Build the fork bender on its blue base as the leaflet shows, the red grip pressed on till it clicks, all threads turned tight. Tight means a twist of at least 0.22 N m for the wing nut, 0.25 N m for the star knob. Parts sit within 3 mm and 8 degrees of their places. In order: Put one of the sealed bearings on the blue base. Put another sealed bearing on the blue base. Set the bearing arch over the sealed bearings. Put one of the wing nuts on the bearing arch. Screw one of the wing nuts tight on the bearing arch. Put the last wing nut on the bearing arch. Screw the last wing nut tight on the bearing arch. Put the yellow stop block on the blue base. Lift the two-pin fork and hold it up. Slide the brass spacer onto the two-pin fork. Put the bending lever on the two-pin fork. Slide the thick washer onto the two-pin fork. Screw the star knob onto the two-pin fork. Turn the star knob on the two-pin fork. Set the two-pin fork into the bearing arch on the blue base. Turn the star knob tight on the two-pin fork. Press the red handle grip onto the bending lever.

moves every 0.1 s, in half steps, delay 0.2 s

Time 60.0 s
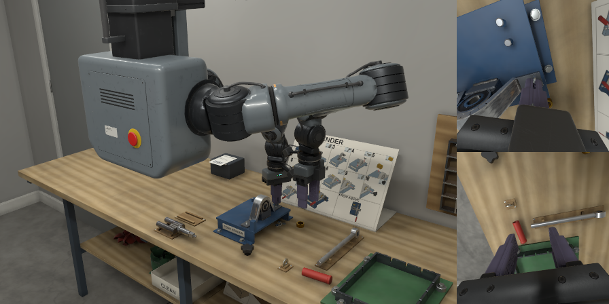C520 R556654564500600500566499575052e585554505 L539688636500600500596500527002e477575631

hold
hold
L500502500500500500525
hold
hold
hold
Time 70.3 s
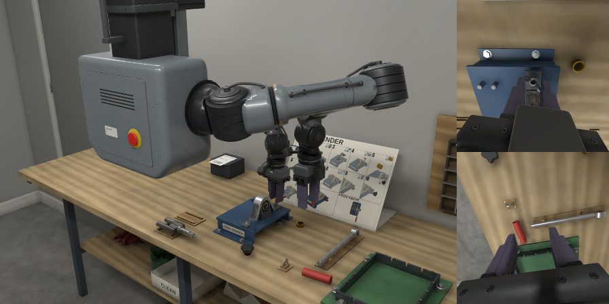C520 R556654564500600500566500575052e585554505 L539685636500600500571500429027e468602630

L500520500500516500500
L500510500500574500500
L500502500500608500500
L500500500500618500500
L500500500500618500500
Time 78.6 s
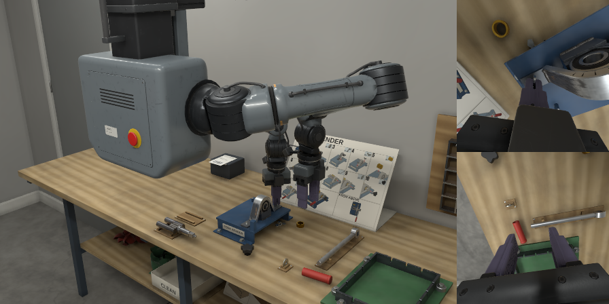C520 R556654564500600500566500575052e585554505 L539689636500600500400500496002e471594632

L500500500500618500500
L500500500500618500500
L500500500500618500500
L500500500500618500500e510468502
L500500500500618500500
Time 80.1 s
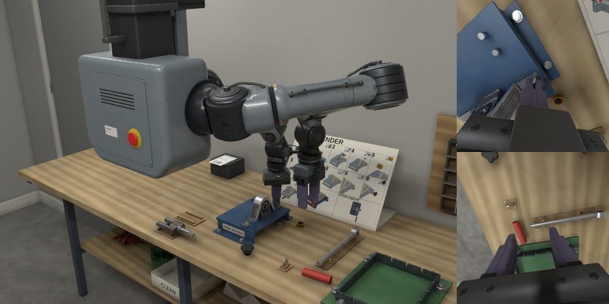C520 R556654564500600500566500575052e585554505 L539689636500600500600500507002e477575631

hold
L500500500500500500500
hold
hold
hold
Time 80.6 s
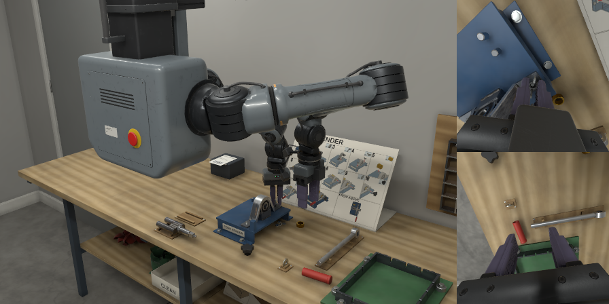C520 R556654564500600500566500575052e585554505 L539689636500600500600500507021e477575631

L500498500500492500500
L500488500500450500500
L500480500500406500500
L499486503500386500500
L501494502500382500500
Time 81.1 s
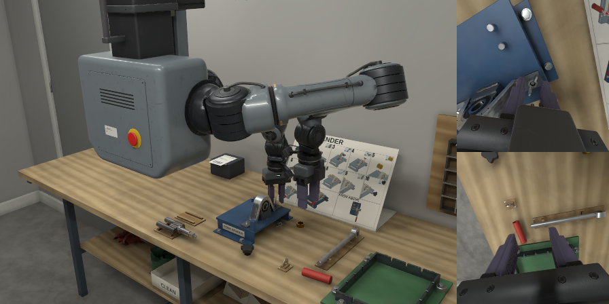C520 R556654564500600500566500575052e585554505 L539687636500600500595500533027e477576631

L499500498500382500500
L500500500500382500500
L500500500500382500500
L500500500500384500500
L500502500500384500500
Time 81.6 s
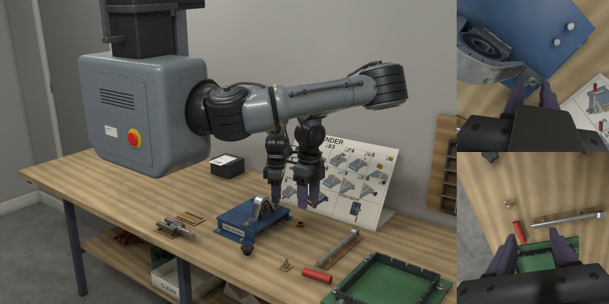C520 R556654564500600500566500575052e585554505 L539686636500600500512500599027e473582634

L500502500500382500500
L500500500500382500500
L500502500500390500473
L500512500500432500500
L500520500500482500500
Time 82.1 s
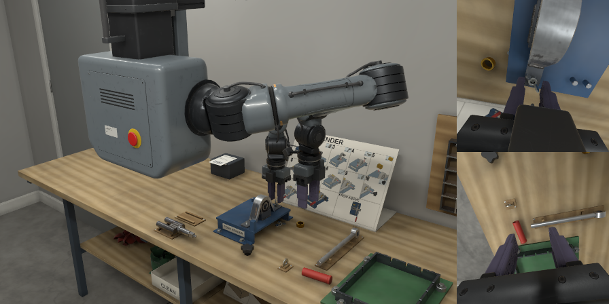C520 R556654564500600500566500575052e585554505 L539686636501600500416501555027e471589634

L500516500500528500500
L500506500500558500500
L500500500500570500500
L500500500500568500500
L500500500500544500500
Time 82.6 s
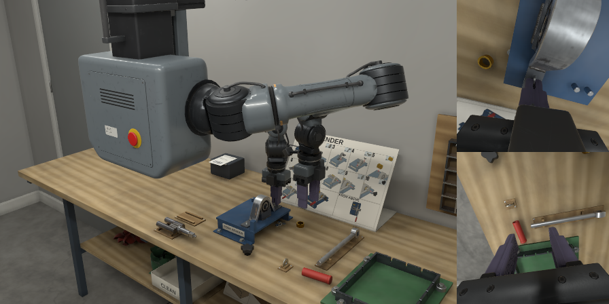C520 R557654564501600500566499575052e585554505 L539689636500600500422500562002e471591632

hold
hold
L500500500500522500500
L498500501500538500500
L498500501500528500500
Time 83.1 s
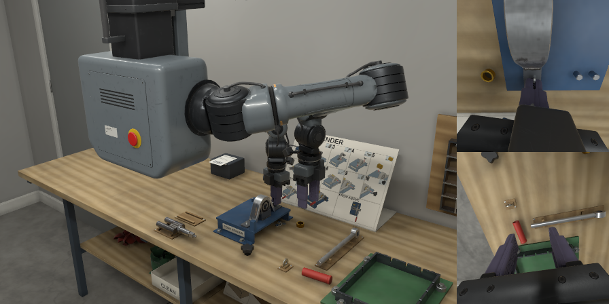C520 R556654564500600500566500575052e585554505 L539689636500600500441500580002e472590632

hold
hold
L498500501500506500514
hold
hold
hold
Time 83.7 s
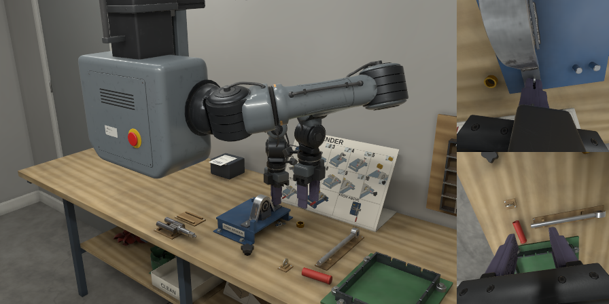C520 R557654564500600500566499575052e585554505 L539689636500600499453501588002e472589633

hold
hold
L502500499
hold
hold
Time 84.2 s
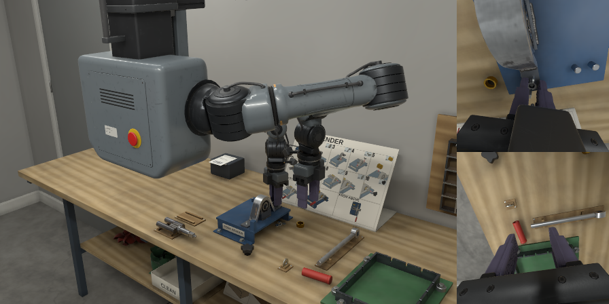C520 R556654565500600500566500575052e585554505 L539689636500600499455501589016e472589633

hold
R498514517507500510500 L498474501
R495528537515500519500 L495446503
R492538554523500526500 L484424508
R491544564529500532500 L469420514e463446554
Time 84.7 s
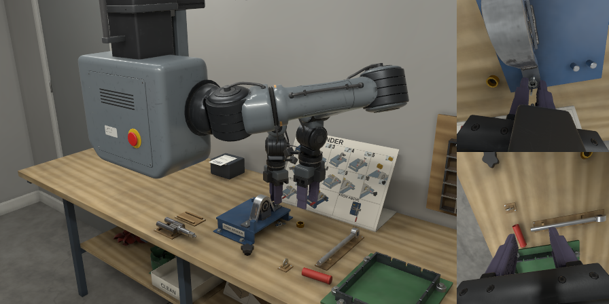C520 R556657567495600504566500575052e586555504 L538685636500600499455501589016e472588634

R490546566532500535500 L448434521e451434560
R491546568532500535500 L431456528e443432560
R491546568532500535500 L418472532e433442556
R491544568532500535500 L410480534
R493542567532500535500 L406484536
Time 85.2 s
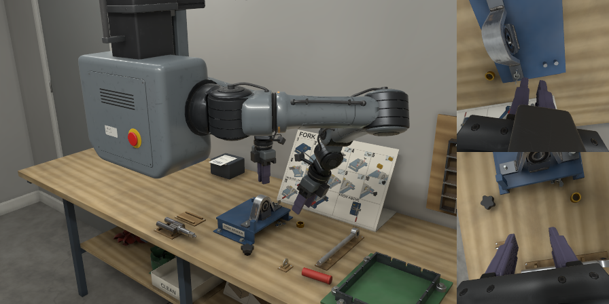C520 R554669584466590529566501575052e586568500 L526668642501600500455500589016e460572649

R493542567532502535500 L407486538
R494542566532502535500 L409486537
R494542566532500535500 L408486535
R492540561532500535500 L407484538
R489540556529502534500 L411484536
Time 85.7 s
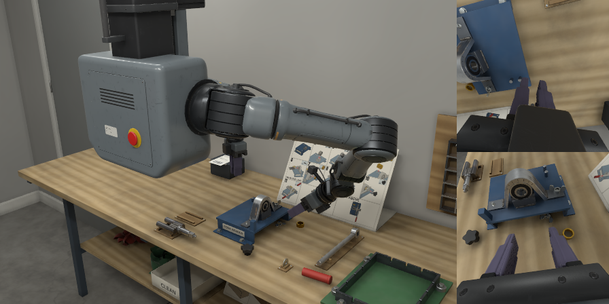C520 R552680603441562551566500575052e584585506 L500664651501600500455501589016e436566662

R486544546519502524500 L423488530e428484509
R484548538511500512500 L442490524
R483548532 L469494514
R481546524
R488528511500502500500
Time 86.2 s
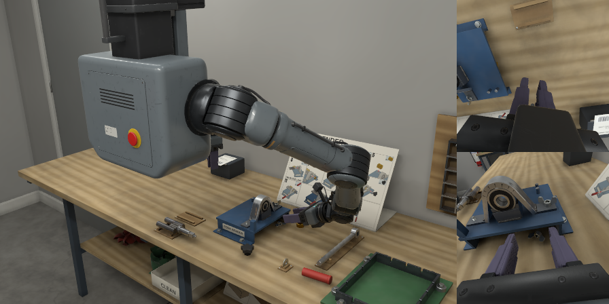C520 R549692616430538560565500576052e573607519 L480660659500600500455501589016e414562666

R496510502
hold
hold
R483510516500510500500
R468520529500518500500
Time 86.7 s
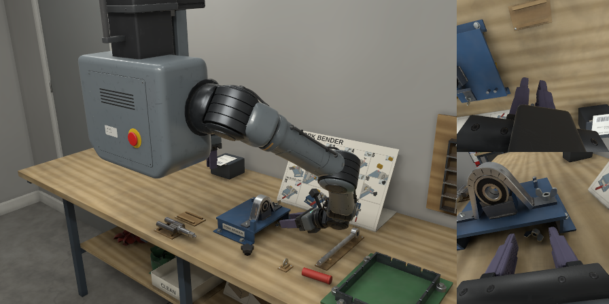C520 R547697618430538561566500575052e568612523 L480660660500600499455501589016e413562666

R465520528500514500500
R475514522
R491506514
hold
hold
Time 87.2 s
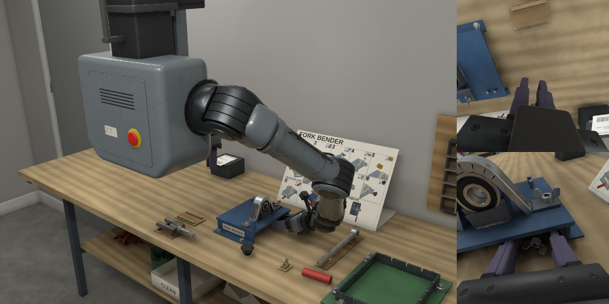C520 R540701624436537567572500569052e565616524 L479660660500600499455501589016e413562666

R499500498500500500481
hold
hold
hold
hold
